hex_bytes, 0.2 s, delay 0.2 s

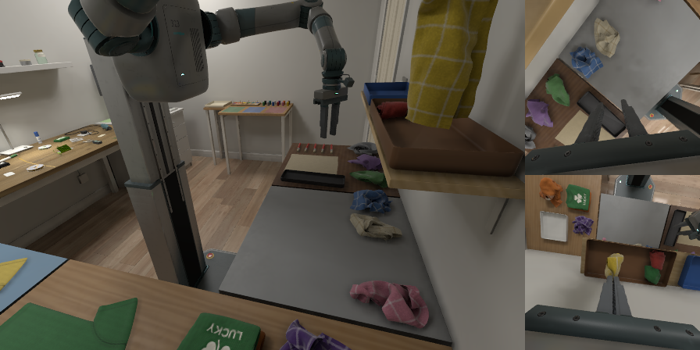R 339 -74 519, 6 100 -1, 28 -1 96, 2. L 238 315 932, 0 100 0, -83 0 -56, 41. Camera 1377, -2 46 89, 100 5 0

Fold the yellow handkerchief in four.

8007FE8567FF8107FDFFF800800800800800800AEB
